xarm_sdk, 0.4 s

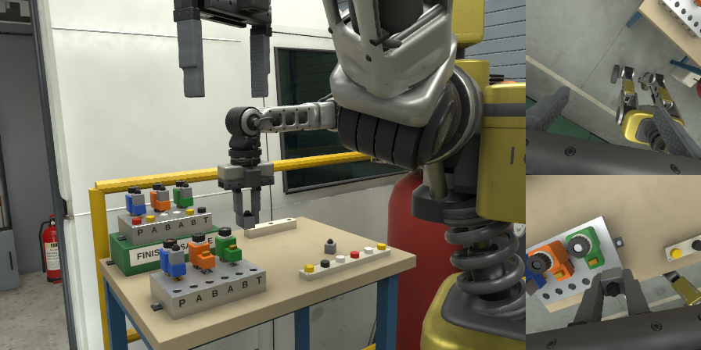R 434 -60 149, 0 0 -100, -54 -84 0, 25. L 225 257 412, 0 0 -100, 0 -100 0, 110. Base. Camera -66 637 391, 54 -82 -17, -84 -55 -2
right.set_servo_cartesian([434.5, -59.8, 148.7, 179.8, 0.0, -32.7])
right.set_gripper_position(195)
left.set_servo_cartesian([224.8, 256.9, 412.0, -180.0, -0.1, 0.1])
left.set_gripper_position(850)
base.move(0.0, 0.0, 0.0)

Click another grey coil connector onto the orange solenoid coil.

right.set_servo_cartesian([483.1, 14.8, 146.9, 180.1, -0.1, -24.4])
right.set_gripper_position(2)
left.set_servo_cartesian([225.1, 257.1, 411.9, -180.1, -0.1, 0.1])
